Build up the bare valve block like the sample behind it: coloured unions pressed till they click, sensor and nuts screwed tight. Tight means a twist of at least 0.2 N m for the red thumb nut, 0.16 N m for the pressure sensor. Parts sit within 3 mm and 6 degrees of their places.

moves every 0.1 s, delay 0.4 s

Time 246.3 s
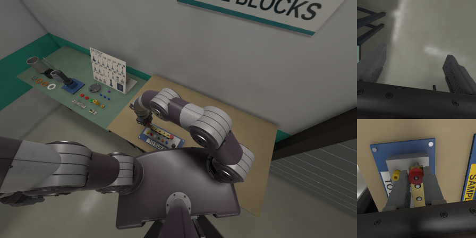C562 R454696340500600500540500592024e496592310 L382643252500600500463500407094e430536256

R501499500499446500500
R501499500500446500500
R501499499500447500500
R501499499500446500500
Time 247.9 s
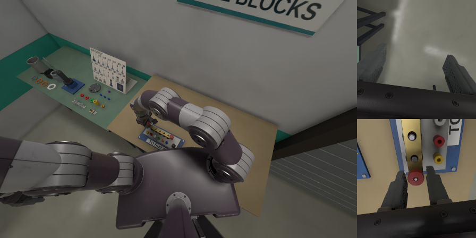C562 R454696340500600500470500404033e495592310 L382643252500600501463500407094e430536256

R501500499500447500500
R501500499500446500500
R501499500500446500500
R501499500500447500500
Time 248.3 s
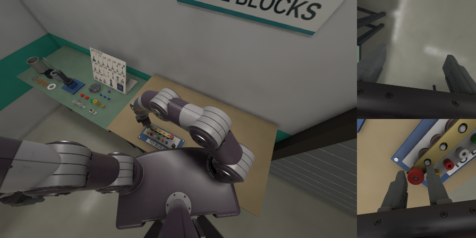C562 R454696340500600500551500414033e496592310 L382643252500600501463500407094e430536256

R501499499500446500500
R501499499500446501500
R501499500500451501500
R501499500500470500500
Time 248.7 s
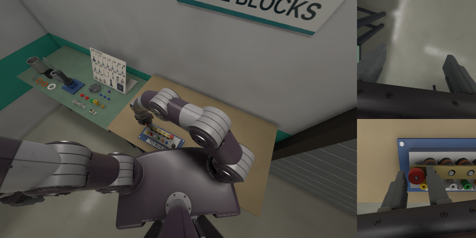C562 R454696340500600500595500469033e495592310 L382643252500600501463500407094e430536256

R501499500500490500500
hold
hold
R501500499500523500467
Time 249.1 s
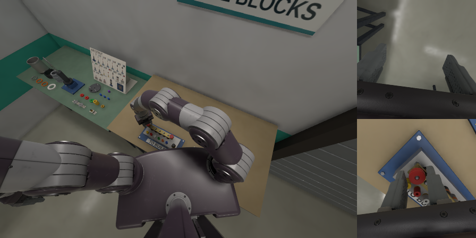C562 R454696340500600500583500556033e495592310 L382643252500600501463500407094e430536257

R501500499500546500500
R500499499500553501500
R501499499501554500500
R501499499501555500500
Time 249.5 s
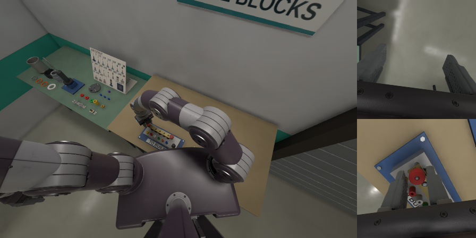C562 R454696340500600500577500563033e495592310 L382643252500600501463500407094e430536256

R501499499500554500500e501504499 Le500500500
R501499499500554501500
R501499499500554501500
R502499499500554500500
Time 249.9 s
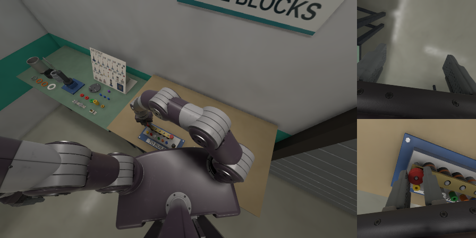C562 R454696340500600501600500493024e495592310 L382643252500600500463500407094e430536256

R502499499500553500500
R502499499500554500500
R502499498500554500500
R502499498500554500500
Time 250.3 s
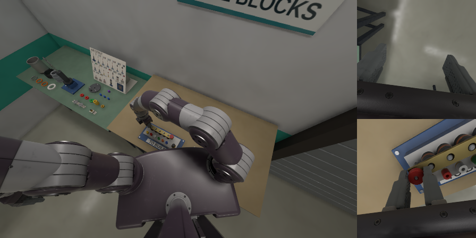C562 R454696340500600500562500421024e496592309 L382642252500600500463500407094e431535256

R502499498500554500500
R502499498500554500500
R502499498500554499500
R502499498500553499500
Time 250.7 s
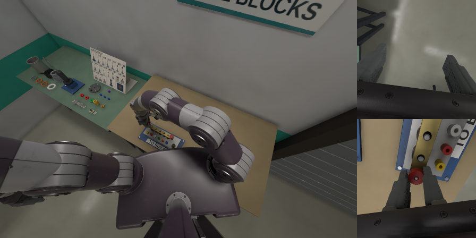C562 R454696340500600500484500401024e496592310 L382643252500600500463500407094e431535256

R501499497500553500500
R501499497500554500500
R501499497500554500500
R501499497500554500500
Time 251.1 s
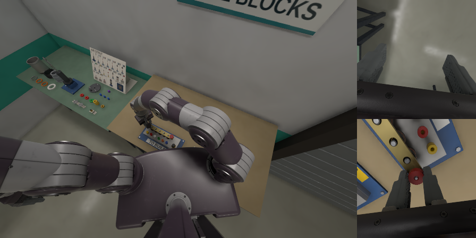C562 R454696340500600499416500446024e495592310 L382643252500600500463500407094e430535256

R501499497500554500500
R500499497499553500500e501504498 Le499500500
R500499498499553500500
R500499498500553500500
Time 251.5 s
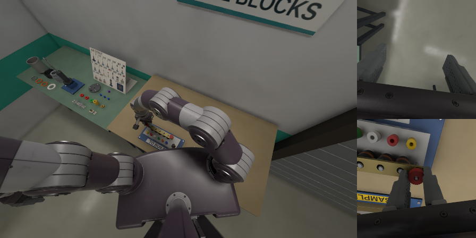C562 R454696340500600500403500524024e495592310 L382643252500600500463500407094e430536256

R500499498500554500500
R500499498500554500500
R500499498500550501500
R500499498500531501500
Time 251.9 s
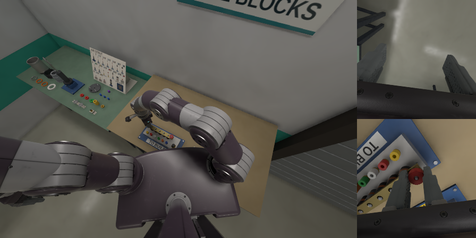C562 R454696340500600500452500588024e496592310 L382643252500600500463500407094e430536256

R500499499500511500500
hold
hold
R500499499500476500510
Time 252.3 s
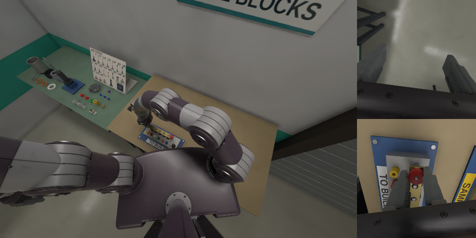C562 R454696340500600500531500595024e496592309 L382643252500600500463500407094e430536256

R500499499500453500509
R500499499500446500500
R501499499500446500500
R502500499500446500500
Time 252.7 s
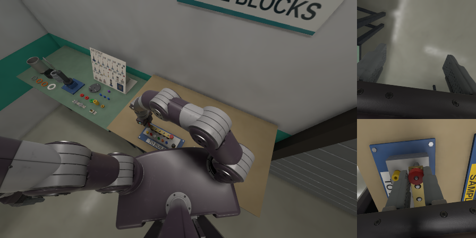C562 R454696340500600500540500592024e496592310 L382643252500600501463500407094e430536256

R502500500500447500500
R501499500499446500500
R501499499499446500500
R501499499500447500500
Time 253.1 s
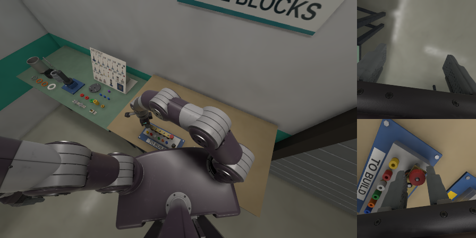C562 R454696340500600500465500594033e496592310 L382643252500600501463501407094e430536257

R501499500500447500500
R501499500500446500500
R501499500500446500500
R501499499500446500500
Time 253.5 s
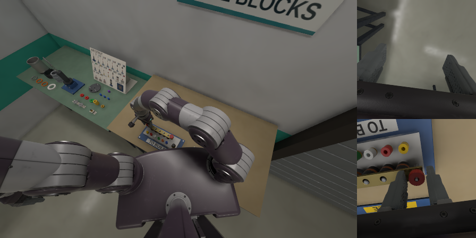C562 R454696340500600499407500537033e495592310 L382643252500600501463500407094e430536256

R501500499499446500500e501504499 Le499500501
R501499500499446500500
R502499500500447500500
R501499500500447500500
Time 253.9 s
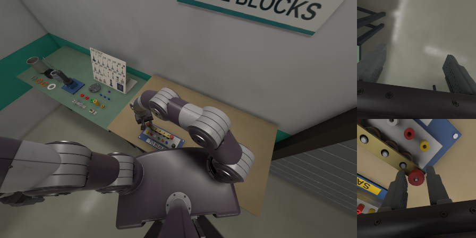C562 R454696340501600500410500457033e495592310 L382643252500600501463500407094e430536256

R501499500500446500500
R501499500500446501500
R501499499500446500500
R501499499500446500500
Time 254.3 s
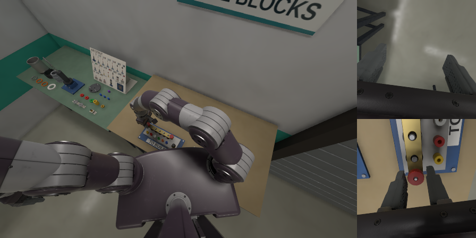C562 R454696340501600500471500404033e495593310 L382643252500600501463500407094e430536256

R501500499500447500500
R501500500500447500500
R501499500500446500500
R501499500500446501500
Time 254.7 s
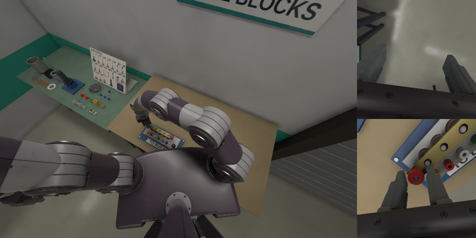C562 R454696340501600500551500414033e495592310 L382643252500600501463500407094e430536256

R501499500500446501500
R501499500500446500500
R501499499500451500500
R501499499500469500500
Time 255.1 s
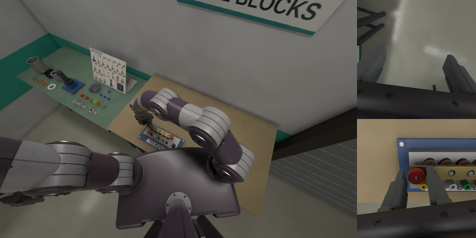C562 R454696340501600500595500470033e495592310 L382643252500600501463500407094e430535256

hold
hold
hold
R501499500500523501467
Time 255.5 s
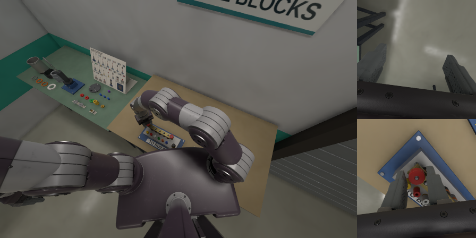C562 R454696340500600500583500556033e495592310 L382643252500600501463500407094e430536256

R501499500500546501500e502503498 Le499500501
R500499499500553500500
R501499499500553500500
R501499499500554500500
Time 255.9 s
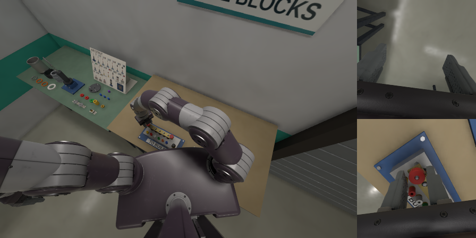C562 R454696340500600500577500564033e495592310 L382643252500600501463500407094e430536256

R501499499500554500500
R501499499500553500500
R501499499500554500500
R502499499500554500500
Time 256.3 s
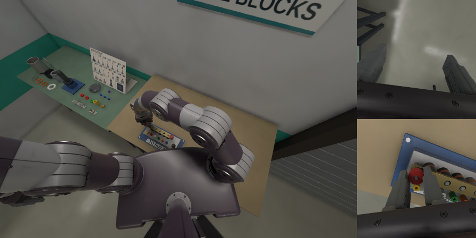C562 R454696340500600500600500494025e496592309 L382643252500600500463500407094e430536256

R502499499500554500500
R502499499500554500500
R502499498500554500500
R502499498500554500500
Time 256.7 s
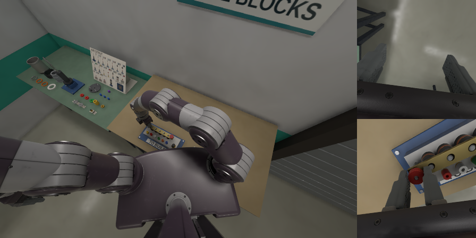C562 R454696340500600500562500422025e495592310 L382643252500600500463500407094e430535256

R502499498500554500500
R502499498500554500500
R502499498500553500500
R502499498500554500500
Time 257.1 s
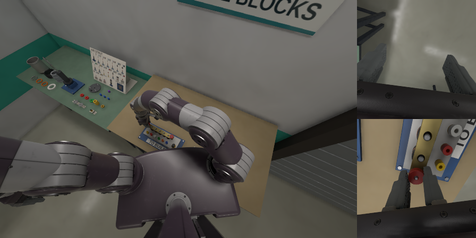C562 R454696340500600500484500401025e496592310 L382643252500600500463500407094e431535256

R501499497500554500500
R501499497500553500500
R501499497500554500500
R501499497500554500500e501504498 Le500500500
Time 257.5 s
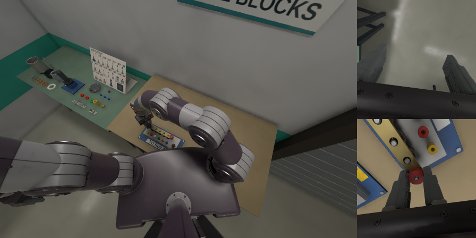C562 R454696340500600500417500445025e495592310 L382643252500600500463500407094e430535256

R501499497499553500500
R500499497499554500500
R500499498499554500500
R500499498499554500500
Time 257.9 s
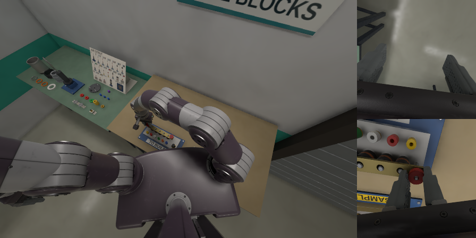C562 R454696340500600500403500525025e495592310 L382643252500600500463500407094e430536256

R500499498499553500500
R500499498500553500500
R500499498500550500500
R500499498500531500500
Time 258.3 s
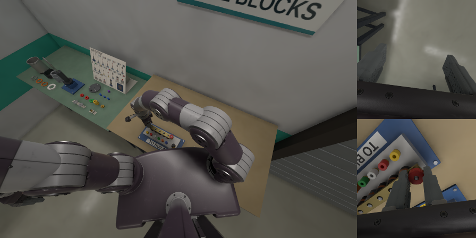C562 R454696340499600500453500588025e496592310 L382642252500600500463500407094e430536256

hold
hold
hold
R501499499500500500500
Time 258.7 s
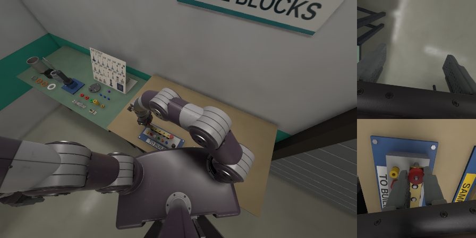C562 R454696340500600500530500595025e495592309 L382643252500600500463500407094e430536256

hold
hold
hold
R501499499500500500500
hold
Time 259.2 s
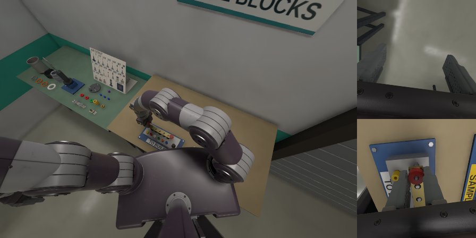C562 R454696340500600500540500592025e495592310 L382643252500600500463500407094e430536256

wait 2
R500499499500476500510
R500499499500453500508
R500499499500447500500
R501499499499446500500
R501500499499446500500
R501500500500446501500
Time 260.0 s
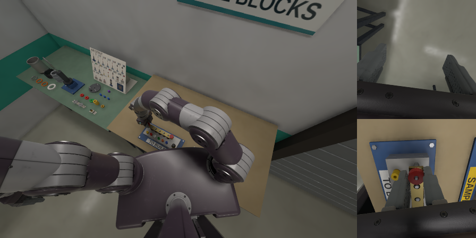C562 R454696340500600500525500597035e495592310 L382643252500600500463500407094e430535256

R501499500500446501500
R502498500500446500500
R501499500500445500500
R501499500500446500500
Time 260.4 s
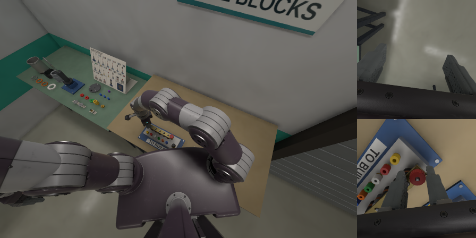C562 R454696340500600499446500584033e495592310 L382643252500600501463501407094e430535257

R501499499500446500500
R501499499500445500500
R501499500500446500500
R501500500500446500500
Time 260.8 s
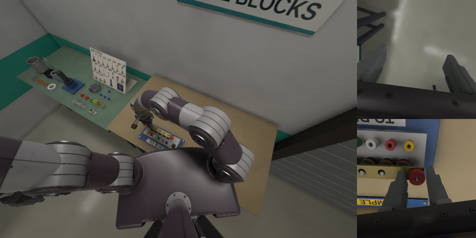C562 R454696340500600499401500516033e495592310 L382643252500600501463500407094e430535257

R502500499500446500500
R502499499500446500500
R501499500500447500500
R501499500500446500500
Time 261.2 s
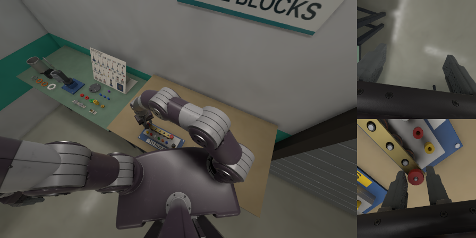C562 R454696340500600500422500437033e495592310 L382643252500600501463500407094e430535257

R501499499500446500500e501503498 Le499500501
R501499499500449500500
R501499500500469500500
R501499500500490500500
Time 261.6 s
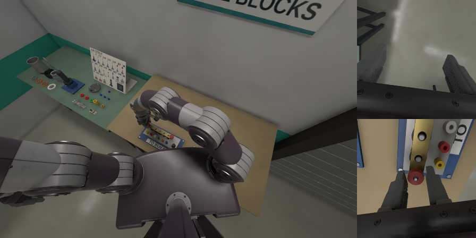C562 R454696340500600500494500400033e495592310 L382643252500600501463500407094e430535257

hold
hold
R501499499500524500467
R501499499501548500500
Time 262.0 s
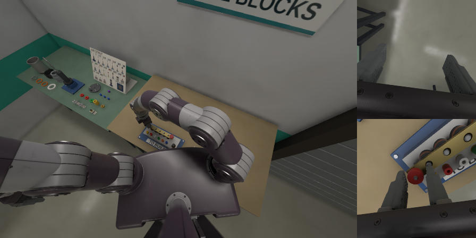C562 R454696340501600500558500419033e495592310 L382643252500600501463500407094e430535257

R502500499500555500500
R502500499500556500500
R502500498500556500500
R502500498500555500500
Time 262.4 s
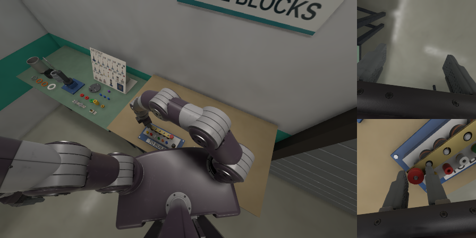C562 R454696340501600500547500411025e495592310 L382643252500600501463500407094e430535256

R502500498500556500500
R502500498500556500500
R502500497500555500500
R501500497500555500500
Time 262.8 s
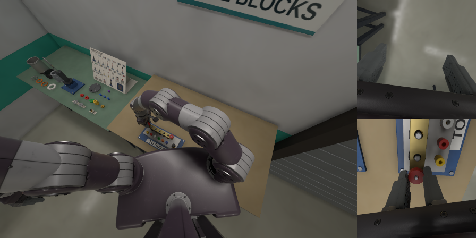C562 R454696340501600500464500407025e495592310 L382643252500600500463500407094e431535256

R501500497500555500500
R501500497500555500500
R501500497500556500500
R501500497500552500500
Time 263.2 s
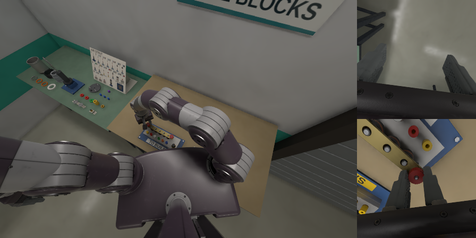C562 R454696340500600500406500466025e495592310 L382643252500600500463500407094e430535256

R500500497499532500500
hold
hold
R501500499500501500500
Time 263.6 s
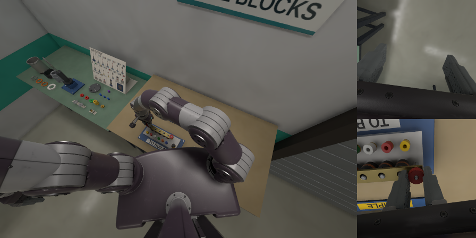C562 R454696340500600500413500549025e495592310 L382643252500600500463500407094e430536256

hold
hold
R501500499500521500500
R501500499500542500500
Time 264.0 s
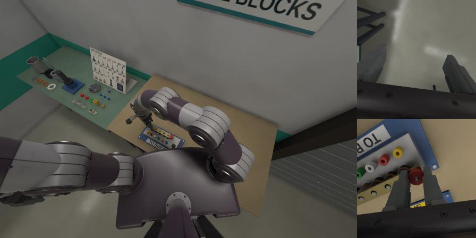C562 R454696340500600499429500571024e495592310 L382643252500600501463500407094e430535256

R501500499500549500500e502502498 Le499500501
R502500499500547500500
R502499499500530500500
R502499498500511500500
R502499498
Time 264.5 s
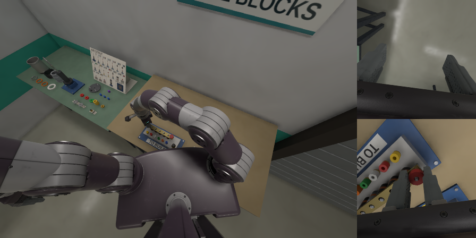C562 R453696340500600500454500589025e495592310 L382643252500600501463500407094e430536256

hold
R502499498500501500500
R502499498500507500500
R502499498500513500500
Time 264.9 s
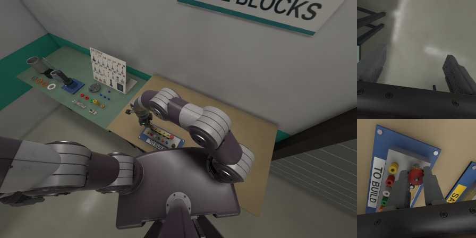C562 R454696340500600500496500600025e496592310 L382643252500600500463500407094e431535256

R502499498500510500500
hold
hold
R501499499500500500500
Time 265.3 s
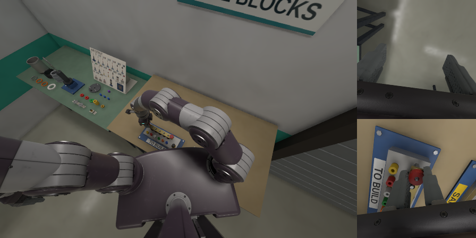C562 R454696340499600500501500600025e496592310 L382643252500600500463500407094e431535256

hold
hold
hold
R501499499500500500514
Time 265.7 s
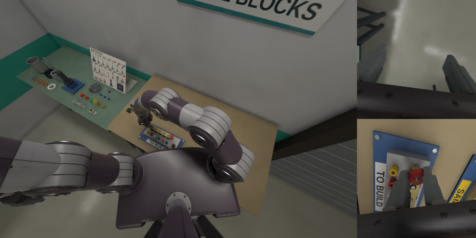C562 R454696340499600500509500600024e496592310 L382643252500600500463500407094e430535256

hold
hold
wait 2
R501494500500501500500
R502487499500500500500
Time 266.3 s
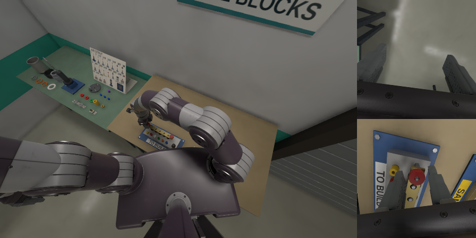C562 R454696340499600500509500600038e495592310 L382643252500600501463500407094e430535257

R507483496500486500500
R513483493499469500500
R516488491499457500500
R519495489500450500500
R520498489500447500500
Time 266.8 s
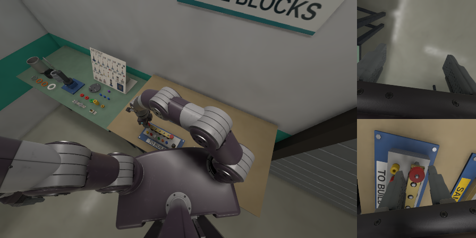C562 R454694340499600500509500600038e496590309 L382643252500600500463500407094e430536256

R520499489500448499500
R520499489500447499500
R519499489499447500500
R520499489499447500500
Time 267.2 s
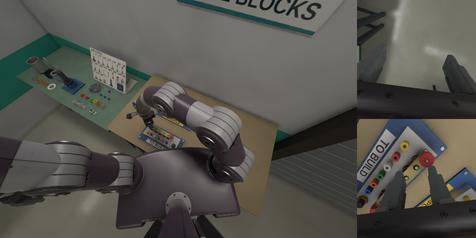C562 R460689336499600500450500587038e500582307 L382643252500600501463500407094e430535257

R520499489500447500500
R520499490500447500500
R520499490500448499500
R519499489500447499500
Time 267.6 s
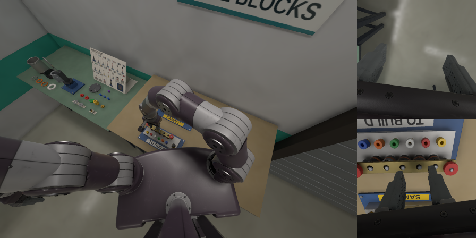C562 R468689332500600500403500523038e504578305 L382643252500600501463501407094e430536257

R520499489500447500500
R520499489500447500500
R520499489500447499500e509496494
R519500490500448499500e509497495
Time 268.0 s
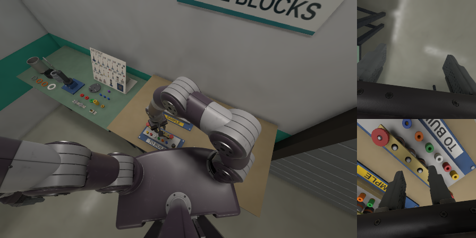C562 R477689327500600500416500446038e508574303 L382643252500600501463501407094e430536257

R518500491500450500500e508496497
R517506491500456500500e504500499
R514513492500463499500e500507502
R508515496500478499500e498511503 Le500500500
